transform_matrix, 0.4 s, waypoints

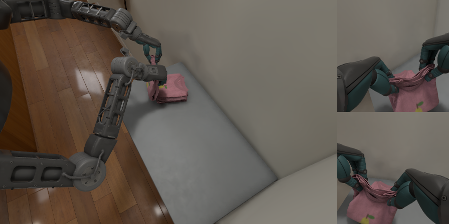R 589 61 174, 13 34 -93, 99 -12 9, 2, tips 14 33 126, 22 50 126, 1 50 127, -13 47 122. L 604 158 175, 5 -37 -93, -99 13 -10, 0, tips 15 -34 126, 21 -50 126, 2 -48 126, -13 -47 122. Base. Camera 444 -500 816, 18 50 -85, 95 -30 2
right matrix: 0.079 0.988 0.129 0.589 0.933 -0.119 0.339 0.061 0.350 0.094 -0.932 0.174; gripper: 0.002; thumb: 0.014 0.033 0.126; index: 0.022 0.050 0.126; middle: 0.001 0.050 0.127; ring: -0.013 0.047 0.122
left matrix: -0.152 -0.987 0.046 0.604 -0.922 0.125 -0.366 0.158 0.356 -0.098 -0.929 0.175; gripper: 0.000; thumb: 0.015 -0.034 0.126; index: 0.021 -0.050 0.126; middle: 0.002 -0.048 0.126; ring: -0.013 -0.047 0.122
base: 0.000 0.000 0.000

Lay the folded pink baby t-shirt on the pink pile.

right matrix: 0.111 0.993 0.047 0.637 0.928 -0.121 0.352 0.054 0.355 0.005 -0.935 0.141; gripper: 0.000; thumb: 0.019 0.070 0.109; index: 0.019 0.030 0.116; middle: 0.005 0.038 0.120; ring: -0.013 0.048 0.122
left matrix: -0.122 -0.992 -0.034 0.653 -0.926 0.126 -0.355 0.153 0.357 -0.012 -0.934 0.142; thumb: 0.019 -0.071 0.109; index: 0.019 -0.029 0.116; middle: 0.005 -0.038 0.120; ring: -0.013 -0.048 0.122
